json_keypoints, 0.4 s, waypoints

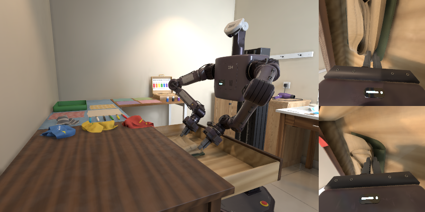R 357 -138 43, 70 10 -70, -71 0 -71, 8. L 367 84 42, 70 -14 -70, -70 1 -71, 6. Base. Camera 957 872 451, -38 -91 -17, -92 39 0
{"right": {"points": [272.0, -150.4, 127.1, 366.3, -138.0, 52.6, 346.8, -137.9, 33.1]}, "left": {"points": [282.8, 100.5, 125.7, 357.7, 83.7, 32.6, 376.3, 83.6, 51.3]}, "base": [0.0, 0.0, 0.000]}

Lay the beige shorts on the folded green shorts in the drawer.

{"right": {"points": [274.3, -150.7, 127.3, 374.9, -138.5, 59.2, 342.7, -138.3, 26.9]}, "left": {"points": [285.2, 100.3, 126.3, 353.4, 83.6, 26.4, 385.4, 83.3, 58.5]}, "base": [0.2, 0.0, 0.000]}
